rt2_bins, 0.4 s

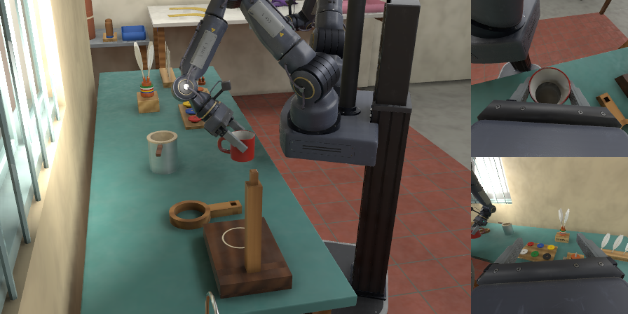R 344 -392 278, 72 69 -7, 69 -72 6, 110. L 234 320 116, -75 -6 -66, -8 100 0, 70. Base. Camera -75 1636 714, 22 -87 -43, -97 -25 0

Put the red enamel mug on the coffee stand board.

0 128 128 128 128 128 128 0 119 164 128 128 128 91 117 128 128 128
